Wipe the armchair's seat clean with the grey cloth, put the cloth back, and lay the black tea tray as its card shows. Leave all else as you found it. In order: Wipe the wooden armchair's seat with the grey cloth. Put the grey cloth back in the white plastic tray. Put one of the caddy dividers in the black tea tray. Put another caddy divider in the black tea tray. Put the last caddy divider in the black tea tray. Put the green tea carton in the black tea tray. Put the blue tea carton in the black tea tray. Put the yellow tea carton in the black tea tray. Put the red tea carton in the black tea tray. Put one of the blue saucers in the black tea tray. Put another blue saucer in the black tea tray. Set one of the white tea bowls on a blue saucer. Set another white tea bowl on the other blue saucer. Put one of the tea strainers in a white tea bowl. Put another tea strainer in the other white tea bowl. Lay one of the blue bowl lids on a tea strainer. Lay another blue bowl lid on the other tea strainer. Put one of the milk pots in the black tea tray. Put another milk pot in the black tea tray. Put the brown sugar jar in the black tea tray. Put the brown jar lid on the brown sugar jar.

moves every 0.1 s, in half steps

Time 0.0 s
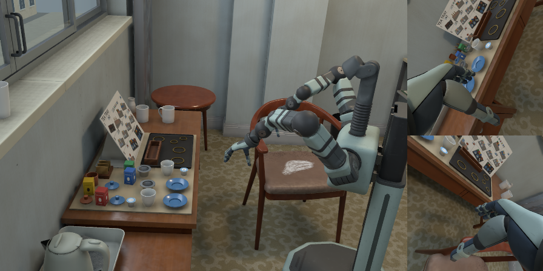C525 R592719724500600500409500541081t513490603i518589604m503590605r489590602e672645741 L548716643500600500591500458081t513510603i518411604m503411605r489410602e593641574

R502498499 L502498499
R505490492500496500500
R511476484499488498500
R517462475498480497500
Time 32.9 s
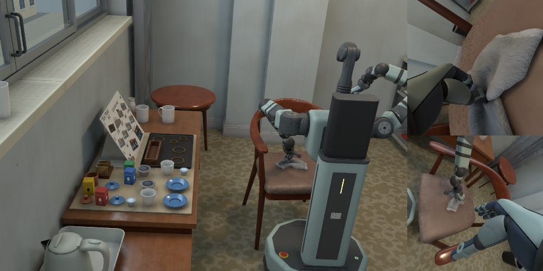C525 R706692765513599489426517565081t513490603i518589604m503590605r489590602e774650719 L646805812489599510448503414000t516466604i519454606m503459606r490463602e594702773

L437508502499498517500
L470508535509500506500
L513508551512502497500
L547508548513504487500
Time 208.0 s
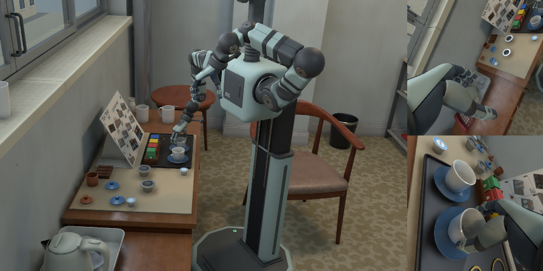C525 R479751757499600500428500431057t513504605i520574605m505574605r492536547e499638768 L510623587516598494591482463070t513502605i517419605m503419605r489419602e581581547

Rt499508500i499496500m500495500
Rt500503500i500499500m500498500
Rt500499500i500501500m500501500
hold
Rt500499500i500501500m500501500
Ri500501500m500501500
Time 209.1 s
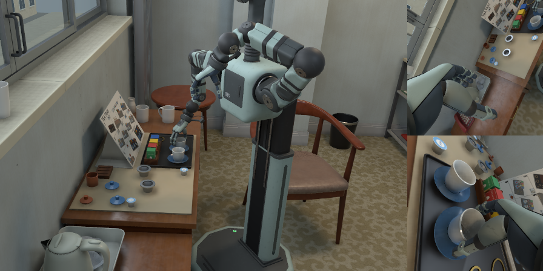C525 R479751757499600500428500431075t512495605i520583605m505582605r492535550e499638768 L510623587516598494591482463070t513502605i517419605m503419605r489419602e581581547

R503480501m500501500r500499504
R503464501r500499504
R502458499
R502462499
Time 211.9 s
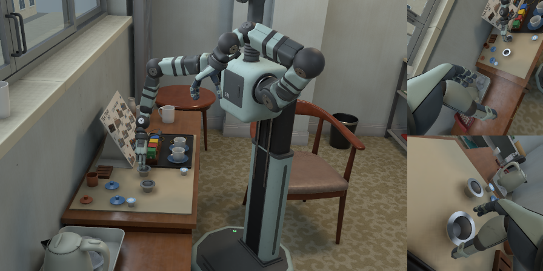C525 R439751691501600500498500400081t512493604i520586605m505586605r492534555e452638717 L510623587516598494591482463070t513502605i517419605m503419605r489419602e581581547

hold
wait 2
R501498502
R499498503
hold
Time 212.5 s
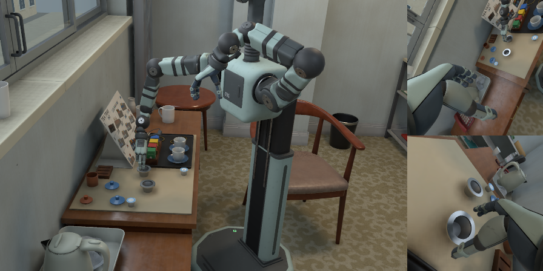C525 R438751691500600500498500400081t512493604i520586605m505586605r492534555e453638717 L510623587516598494591482463070t513502605i517419605m503419605r489419602e581581547

hold
hold
R505510497499500503500
R507522493
R507528493
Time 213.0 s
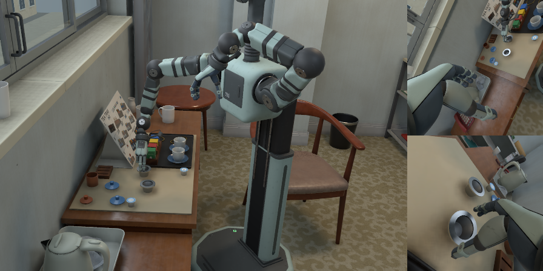C525 R439752691500600500498500400081t512493604i520586605m505586605r492534555e453641717 L510623587516598494591482463070t513502605i517419605m503419605r489419602e581581547

R502524496
R502514499
hold
hold
Rt500503500m500499500
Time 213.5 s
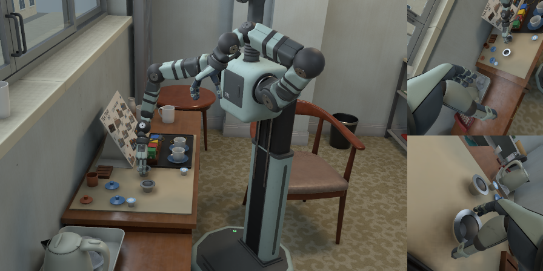C525 R439756690499600500498500400081t512493604i520586605m505586605r492534555e454644716 L510623587516598494591482463070t513502605i517419605m503419605r489419602e581581547

Rt500507500i500496500m500495500
Ri500493500m500492500
Rt500506500i500490500m500489500
Rt500506500i500497500m500495500
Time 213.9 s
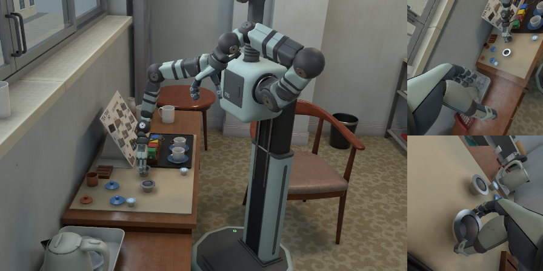C525 R439756690499600500498500400066t513500604i520578606m505577605r492534555e453644716 L510623587516598494591482463070t513502605i517419605m503419605r489419602e581581547

Rt500502500i500501500m500495500
Rt500507501i499500500m500499500
Rt500511501i499496501m500497500r500500498
R503496501
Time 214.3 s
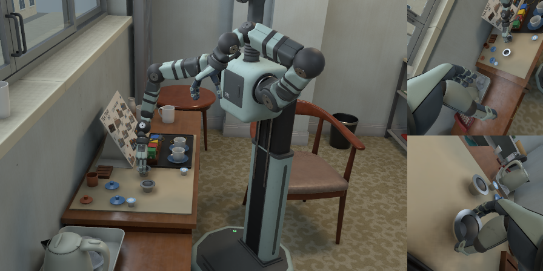C525 R439756690499600500498500400065t513501605i520579606m505578605r492534555e453644716 L510623587516598494591482463070t513502605i517419605m503419605r489419602e581581547

R504480502i500496500m500495499r500500497
R509464506500502500500t500508500
R528454522500508500500r500500498
R553452542500514500500m500495500r500500498
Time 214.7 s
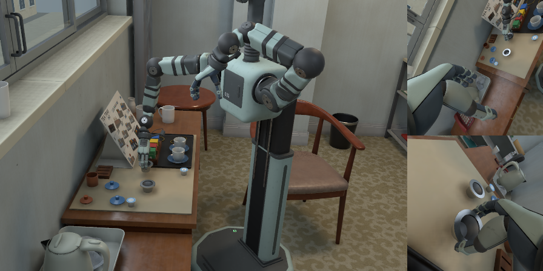C525 R441751692499600500496500400064t513502605i520579605m505578605r492534552e453637718 L509623587516598494591482463070t513502605i517419605m503419605r489419602e581581547

R569450556500520500500
R572448558500526500500t500509500r500500498
R572450558500530500500
R573452560500532500500r500500498
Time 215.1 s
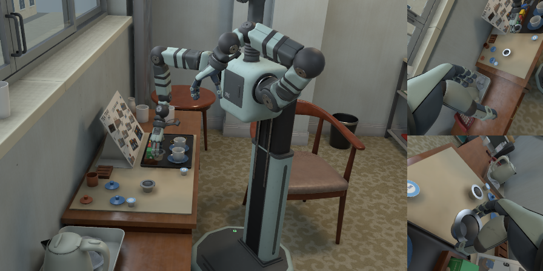C525 R457739706499600500475500403064t513502604i520579605m505578605r492534550e456627729 L510623587516598494591482463070t513502605i517419605m503419605r489419602e581581547

R576456563499532498500
R576464563499532498500
R576478563500530500500r500501498
R572492561500526500500
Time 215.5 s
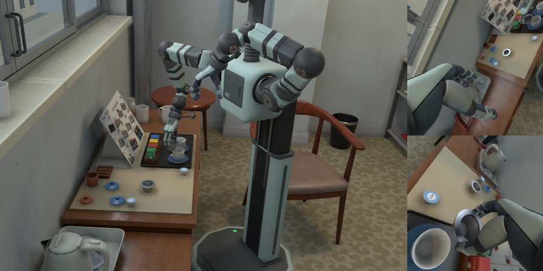C525 R472733719500600500454499411064t513502604i520579605m505578605r492534548e463623742 L510623587516598494591482463070t513502605i517419605m503419605r489419602e581581547

R558504551502518499500
R541510535502510499500
R521508518500504500500r500501500
hold
